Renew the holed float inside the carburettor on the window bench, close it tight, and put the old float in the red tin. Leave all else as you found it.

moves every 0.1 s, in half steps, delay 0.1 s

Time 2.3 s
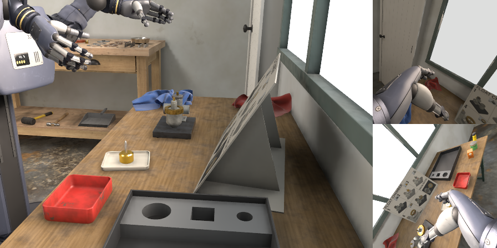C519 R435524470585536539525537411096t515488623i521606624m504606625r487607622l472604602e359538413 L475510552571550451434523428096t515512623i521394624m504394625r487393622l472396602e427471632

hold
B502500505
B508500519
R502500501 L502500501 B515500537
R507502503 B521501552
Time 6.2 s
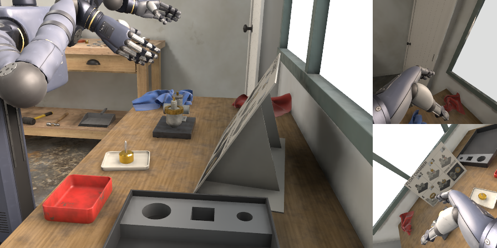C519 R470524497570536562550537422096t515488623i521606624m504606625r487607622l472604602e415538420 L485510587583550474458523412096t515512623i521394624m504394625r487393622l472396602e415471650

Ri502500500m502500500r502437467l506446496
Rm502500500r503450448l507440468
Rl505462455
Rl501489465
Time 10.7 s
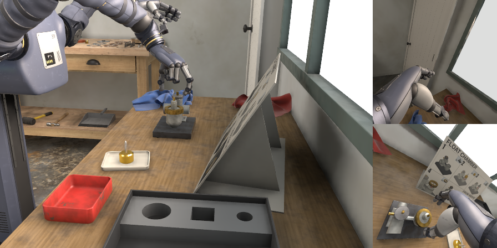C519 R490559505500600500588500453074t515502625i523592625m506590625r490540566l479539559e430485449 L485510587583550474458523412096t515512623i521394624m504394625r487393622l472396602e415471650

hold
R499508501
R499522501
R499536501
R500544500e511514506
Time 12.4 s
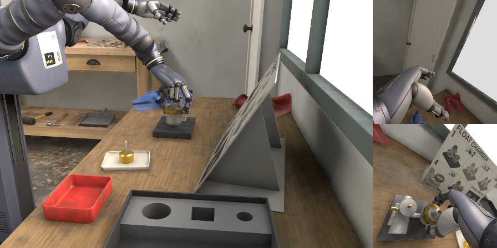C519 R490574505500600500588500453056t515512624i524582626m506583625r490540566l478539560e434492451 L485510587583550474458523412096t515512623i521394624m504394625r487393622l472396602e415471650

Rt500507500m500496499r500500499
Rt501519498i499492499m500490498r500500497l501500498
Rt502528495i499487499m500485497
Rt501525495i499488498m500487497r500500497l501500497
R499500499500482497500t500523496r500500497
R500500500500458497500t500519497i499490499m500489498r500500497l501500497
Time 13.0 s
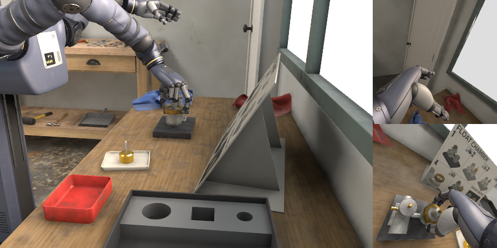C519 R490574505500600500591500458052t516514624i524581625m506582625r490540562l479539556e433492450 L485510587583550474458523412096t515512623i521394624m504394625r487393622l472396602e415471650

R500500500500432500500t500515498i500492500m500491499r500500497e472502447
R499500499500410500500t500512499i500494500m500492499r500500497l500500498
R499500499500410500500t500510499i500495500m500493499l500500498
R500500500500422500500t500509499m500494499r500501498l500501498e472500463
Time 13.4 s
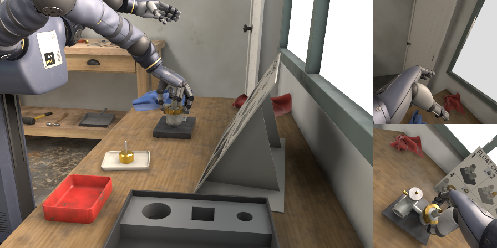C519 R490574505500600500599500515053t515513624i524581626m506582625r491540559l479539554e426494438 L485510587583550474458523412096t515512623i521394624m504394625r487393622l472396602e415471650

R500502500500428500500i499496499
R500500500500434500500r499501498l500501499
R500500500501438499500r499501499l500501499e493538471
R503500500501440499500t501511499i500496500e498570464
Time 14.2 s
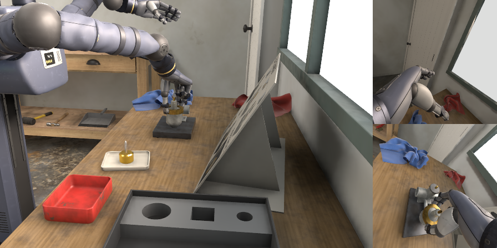C519 R490574505500600500547500588053t516512624i524580625m506580625r490543556l478542551e424512428 L485510587583550474458523412096t515512623i521394624m504394625r487393622l472396602e415470650

hold
hold
hold
R500500500500502500500t498509500i500497500m500497500
R500500500499508499500t499503500i500499500m500499500
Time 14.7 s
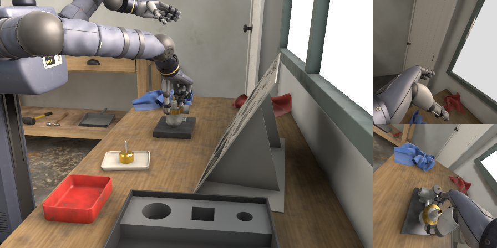C519 R490574505500600500542500591053t517512624i524580625m506580625r490543556l478542551e425513428 L485510587583550474458523412096t515512623i521394624m504394625r487393622l472396602e415470650

R500500500499532499500t500499500i500501500m500501500
R500502500500556500500t501498500i500502500m500502500
R499502501500564500500t501497500i500504500m500503500e492440509
R499500501500564500500t501496500i500505500m500504500e499448517
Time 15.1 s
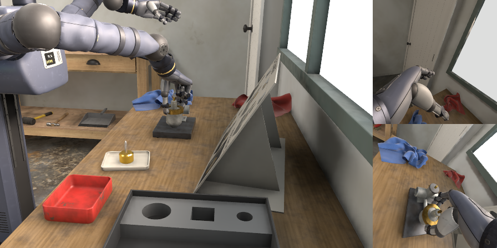C519 R490574505500600500562500579057t516510625i524581625m506582626r490543556l478542551e423509428 L485510587583550474458523412096t515512623i521394624m504394625r487393622l472396602e415470650

R499498501500564500500t500497500m500504500r500499502l500500503
R499500499500570500500t499498500r500498506l500499503
R501500499500576500500r500499504l501498506
R501500501500582500500
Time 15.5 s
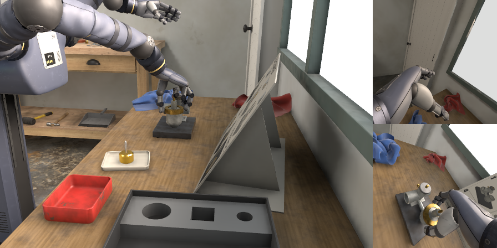C519 R490574505500600500592500540064t516507625i524586625m506586626r490541559l478541553e424500431 L485510587583550474458523412096t515512623i521394624m504394625r487393622l472396602e415471650

R501500501500592500500t499500500r500500502l500500503
R501500501500604500500l500500502e547490574
R500500500500610500500r500500502
R499498501500610500500r500500502e546498590
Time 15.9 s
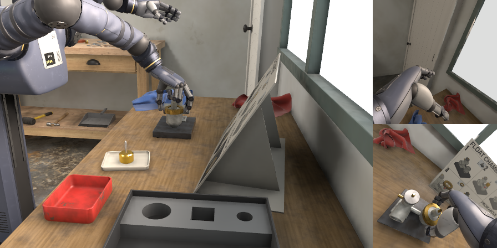C519 R490574504500600500596500473065t515506625i524586625m506587626r490541562l478540558e432499442 L485510587583550474458523412096t515512623i521394624m504394625r487393622l472396602e415470650

R499500501499610501500r500500502l500500501
R500500500500608503500r500500502e536516586
R499502501500596503500l500499501
R497502503500576503500r500499501
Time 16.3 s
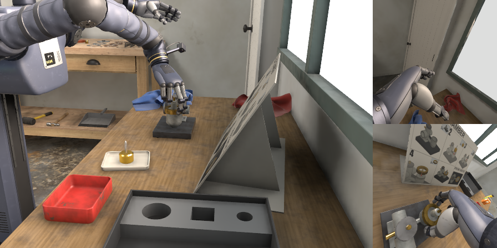C519 R490574504501600500538500408065t515506625i524586625m506587626r490541565l478540559e442501463 L485510587583550474458523412096t515512623i521394624m504394625r487393622l472396602e415471650

R499500501500544500500r500499501
R499500499500516500500
R497500500
hold
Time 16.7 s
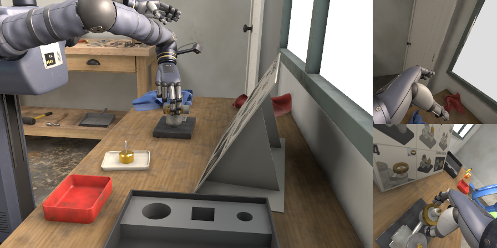C519 R490574505501600500511500401065t515506625i524586625m506587626r490540566l478539560e444503467 L485510587583550474458523412096t515512623i521394624m504394625r487393622l472396602e415471650

Rt500503500i500497500m500497500
Rt500504500i500495500m500495500
Rt500504500m500495500
Rt500504500i500496500m500495500
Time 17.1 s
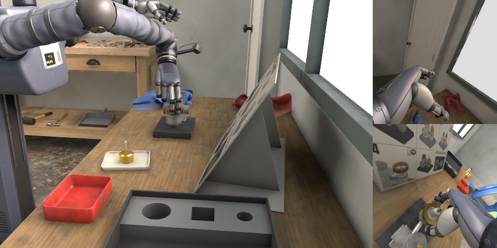C519 R490574505501600500511500401058t515510625i524583625m506583626r490540566l478539560e444503467 L485510587583550474458523412096t515512623i521394624m504394625r487393622l472396602e415471650

Rt500504500i499500500
Rt500499500i499500500m500499500
Rt500509499i499495499m500495498r500500499l501501499
Rt501519497i499489499m500490497r500500497l501500497
R500500500500498500500t502527495i499486498m500486496l501500497
R500500500500474500500t501522497i499488499m500488498r500500497l501500497
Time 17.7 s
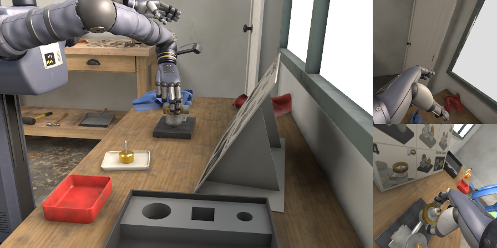C519 R490574505501600500512500401053t515513624i523582625m506581625r490540565l479539559e444503467 L485510587583550474458523412096t515512623i521394624m504394625r487393622l472396602e415471650

R500498500500442500500t501520497r500500497l501500497e488480468
R500498500500416500500t501516498i499490500m500490499r500500497
R500500500500400500500t501513498i500492499m500492498r500500497l500500498e471480432
R500500500500394500500t501511499i500493500m501493499r500500497l500500498
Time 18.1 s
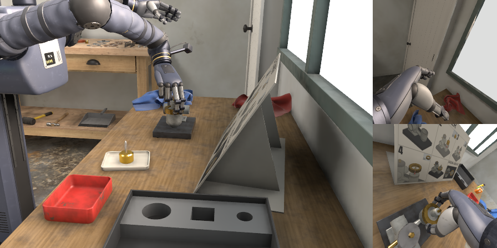C519 R490574504500600500556500417052t515514624i523581626m505580625r491540560l480539555e439499456 L485510587583550474458523412096t515512623i521394624m504394625r487393622l472396602e415470650

R499500501500392500500t501509499i500494499m501494499l500501498e458492417
R500500503500392500500t501508499r500501498
R500500503500392500500i499495499m500495499l500501499e452508419
R497500503500402500500i499495500r499501499l500501499
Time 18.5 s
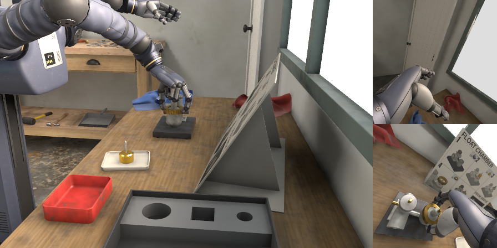C519 R490574504500600499597500474053t515513624i524581625m506580625r491540558l479540553e432499442 L485510587583550474458523412096t515512623i521394624m504394625r487393622l472396602e415471650

R497500503500412500500r499501499e464500454
R497500503501420501500t502510500i500494500m501493499l500501499
R497500503501428501500t502511500i500493500r500502499e484504479
R499500501501436501500t502511499
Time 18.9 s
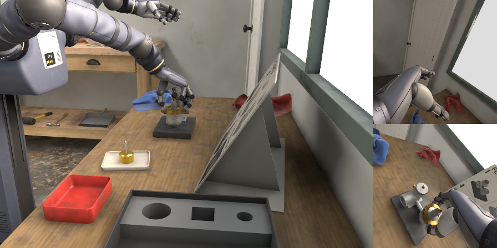C519 R490574504500600499591500541053t514513624i524581625m506581625r490541557l479541551e424499432 L485510587583550474458523412096t515512623i521394624m504394625r487393622l472396602e415471650

R500500503501438501500e498548480
R497500503501434501500t503510499m500493499e504576480
R497500503500432500500i499495499m500494499
R497500503501450499500t503510499i499496499m500495499
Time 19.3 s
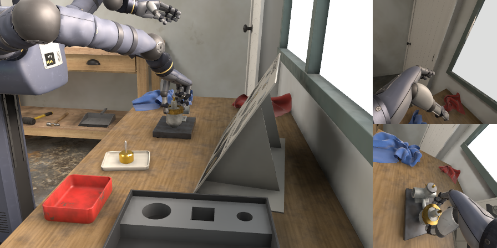C519 R490574504500600500561500579053t514512624i524580626m506580626r490543556l478541551e423509428 L485510587583550474458523412096t515512623i521394624m504394625r487393622l472396602e415471650

R497500503501476501500t502509499
hold
hold
R499500501500502500500
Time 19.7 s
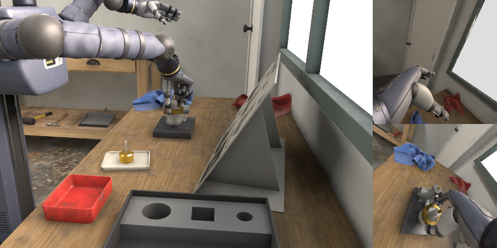C519 R490574505500600500542500591053t515512624i523580625m506580626r490543556l478541551e425515428 L485510587583550474458523412096t515512623i521394624m504394625r487393622l472396602e415471650

R499500501500510500500t501504500i500498500m500498500
R499500501499534501500t500499500i500501500m500501500
R499500501499556501500t500498500i500502500m500502500
R499500501500566500500t501497500i500503500m500503500
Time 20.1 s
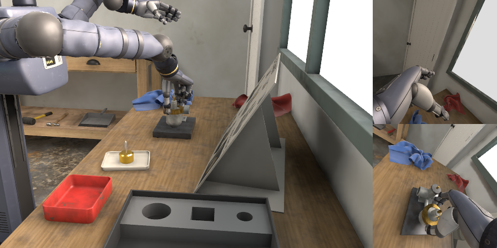C519 R490574505500600500552500586055t515511624i524581625m506580626r490543556l478541551e424512428 L485510587583550474458523412096t515512623i521394624m504394625r487393622l472396602e415471650

R500498500500566500500t501496500i500504500m500504500
R500500500500564500500i500505500m500505500r500498502l500499502
R500500500500570500500t500498500i500503500r500498506l500498505
R501500501500578500500r500500505l500499504
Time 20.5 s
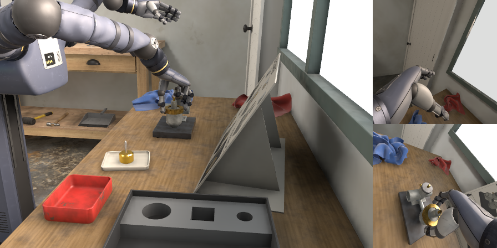C519 R490574505500600500586500552063t516507624i524585625m506585626r490542557l478541551e423503430 L485510587583550474458523412096t515512623i521394624m504394625r487393622l472396602e415471650

R501498501500584500500t499500500m501501500r500500503
R501498501500594500500r500500502l500500502
R500500500500606500500r500500502e548490575
R500502500499610501500r500500502
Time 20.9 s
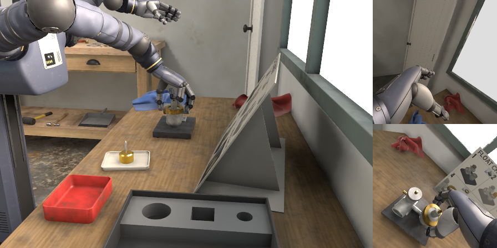C519 R490574505500600501598500481066t515506624i524586625m506587626r490541562l478540556e432501442 L485510587583550474458523412096t515512623i521394624m504394625r487393622l472396602e415471650

R501500501499610501500r500500502l501500502e547500592
R500500500499610501500r500500502
R499500501499608501500
R499502501499594501500r500499501l500500501e527520570
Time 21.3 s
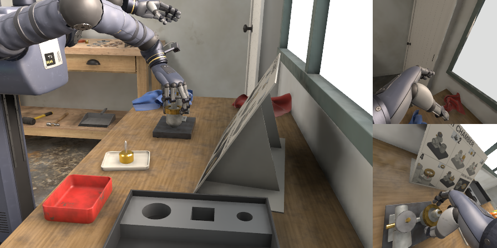C519 R491574505501600501562500421065t515506624i524586625m507587626r490541565l479540558e440501456 L485510587583550474458523412096t515512623i521394624m504394625r487393622l472396602e415471650

R497502500500574503500r500499501l500499501
R497500500500542503500
R499500501
R499500501500502500500
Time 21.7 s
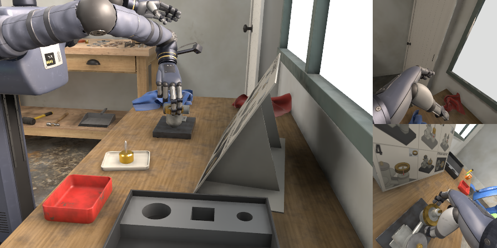C519 R490574505500600500511500401065t515506624i524586625m507587626r490540566l479539560e444505466 L485510587583550474458523412096t515512623i521394624m504394625r487393622l472396602e415471650

hold
hold
R500500500t500505500i500495500m500496500
Rt500506500m500495500
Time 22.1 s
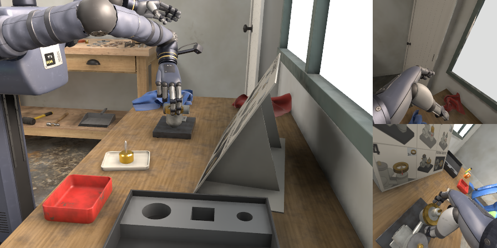C519 R490574505500600500511500401065t515506624i524586625m507587626r490540566l479539560e444505466 L485510587583550474458523412096t515512623i521394624m504394625r487393622l472396602e415471650

Ri500495500m500495500
Rt500501500i500499500m500499499
Rt501508500i500496500m500496499r500500499l500500499
Rt501520498i499490499m499491498r500500497l501500497
R500500500500494500500t502528494i499485498m499487497
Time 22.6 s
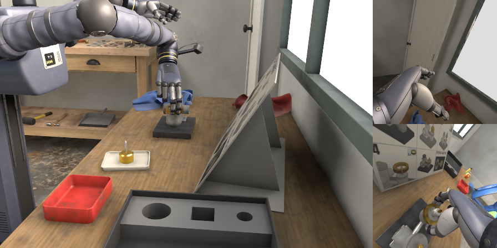C519 R490574505500600500511500401053t515513624i524582625m506582625r490540565l479539558e444505466 L485510587583550474458523412096t515512623i521394624m504394625r487393622l472396602e415471650

R500500500500470500500t502524496i499487499r500500497l501501497
R500500500500442500500i499486499m500487498r500500497l501501497
R501500499500416500500t501519497i499488499m501489498r500500497e478474445
R501500499500398500500t501515498i499490499m501492499r500500497l500500498
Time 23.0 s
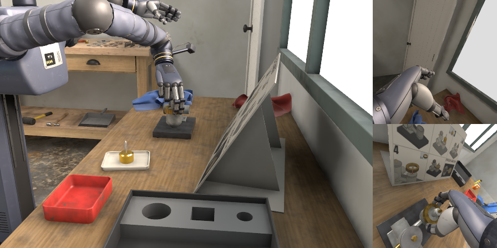C519 R490574505500600500541500409052t515514624i524581625m505581625r490540561l479540555e443504462 L485510587583550474458523412096t515512623i521394624m504394625r487393622l472396602e415471650

R500500500500392500500t501512498i499493499m501494499r500500497l500500498
R500500500500392500500t501510499i499494500m500495500l500500498e457494413
R500500500500392500500t501509499m500496499r500501498l500501498
R500500500500394500500i500495500e451506421
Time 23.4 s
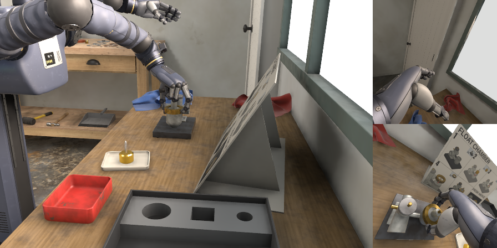C519 R490574505500600499597500476053t515512624i523581626m506581625r491540558l479540552e432501441 L485510587583550474458523412096t515512623i521394624m504394625r487393622l472396602e415470650

R500500500503402500500t500510499r499501499
R500500500501412501500t500512499r499501499l500501499e466502456
R500500500501422501500m501495499
R500500500501430499500t500512499i499494499r500502499e486508481
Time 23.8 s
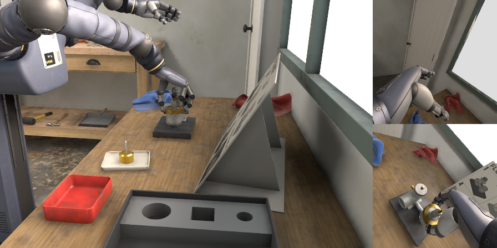C519 R490574505499600499591501542053t515512624i524581626m506581625r490541557l478541551e424502431 L485510587583550474458523412096t515512623i521394624m504394625r487393622l472396602e415470650

R500500500501434499500
R501500501500434500500e501544486
R501500501500432500500e506576486
R501500501501432499500
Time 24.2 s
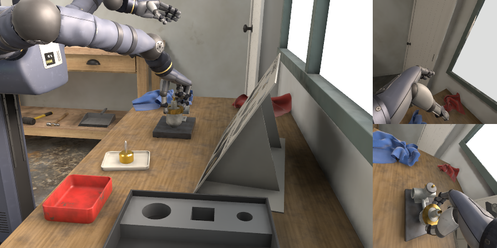C519 R490574505500600499565501576053t515512624i523580625m507580625r490543556l478542551e423507428 L485510587583550474458523412096t515512623i521394624m504394625r487393622l472396602e415470650

R501500501501454499500
R501498501500482500500
hold
hold
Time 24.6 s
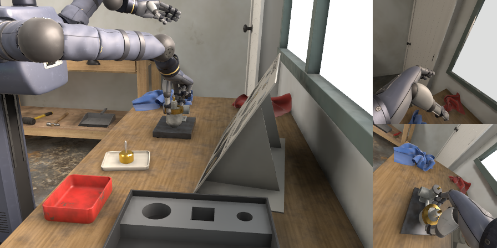C519 R490574505500600500542500591053t515512624i523580625m507580625r490543556l478542551e425516428 L485510587583550474458523412096t515512623i521394624m504394625r487393622l472396602e415471650

R500500500500502500500t499510499i500496500m500497500
R500500500500506500500t500504500i500498500m500499500
R500500500500526500500t500499500i500501500m500501500
R501500501500548500500t500498500i500502500m500502500
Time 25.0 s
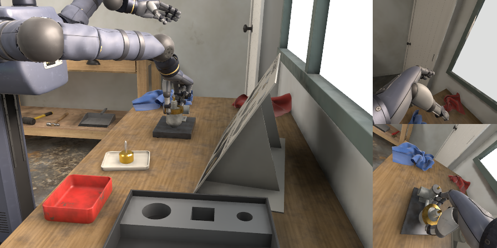C519 R490574505500600500546500589054t515511624i524580625m507581625r490543556l478542551e425516428 L485510587583550474458523412096t515512623i521394624m504394625r487393622l472396602e415471650

R500500500500562500500t501497500i500503500m500503500
R499500501500566500500t501497500i500504500m500504500
R499500501499568501500i500504500m500504500r500498503l500499501
R499500501499574501500i500503500r500498507l500498505
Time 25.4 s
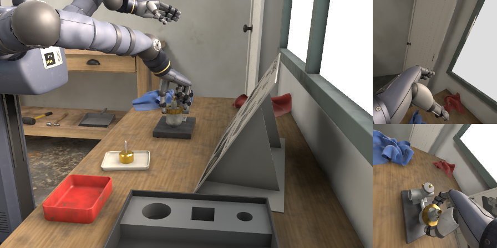C519 R490574505500600500581500559062t515507624i524584625m507584625r490543556l478542551e423508428 L485510587583550474458523412096t515512623i521394624m504394625r487393622l472396602e415471650

R500500500500578500500l500499504
R501500499500584500500r500500503l500500504
R501500501500594500500r500500502l501499504
R501500501499604499500r500500502l501499504e548488572
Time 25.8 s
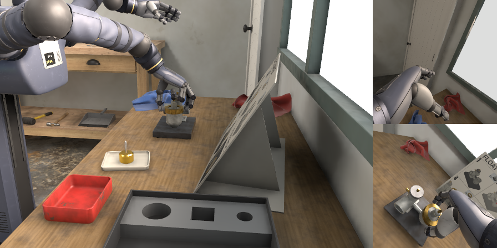C519 R490574505500600501600501493065t515506624i524586625m507586625r490541563l478540557e429505436 L485510587583550474458523412096t515512623i521394624m504394625r487393622l472396602e415471650

R501500501497608500500
R500500500499610501500r500500502e549498591
R499500501500610503500
R497500500499606501500
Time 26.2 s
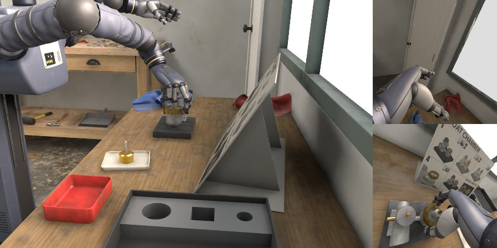C519 R491574505501600501571500430065t516506624i524586625m507586625r490541565l479539559e437504449 L485510587583550474458523412096t515512623i521394624m504394625r487393622l472396602e415470650

R497502500499588501500e527520567
R499502501500564503500
R499500501500534503500
hold
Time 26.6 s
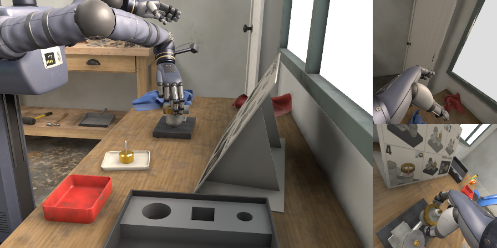C519 R490574505500600500521500402065t516506624i524586625m507586625r490541566l479539559e444507463 L485510587583550474458523412096t515512623i521394624m504394625r487393622l472396602e415470650

hold
Rt499506500i500495500m499495500
hold
Ri500495500m500495500
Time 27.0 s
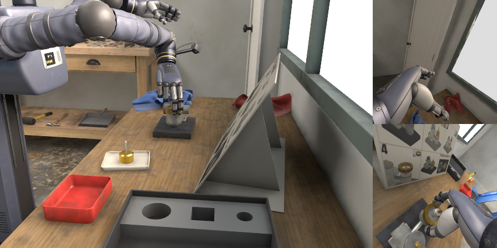C519 R490574505500600500520500402057t515510624i524583625m506583625r490541566l479539559e444508464 L485510587583550474458523412096t515512623i521394624m504394625r487393622l472396602e415471650

Rt500501500i500499500m500499500
Rt501512499i499494500m500494499r500500499l500500499
Rt502524497i499489499m500489498r500500497l500500497
R500500500500494500500t502528495i499486498m500487497l501500497
R500500500500472500500t501524496i499488499m500488498r500500497
R499500499500446500500t501522496r500500497l501501498e485482462
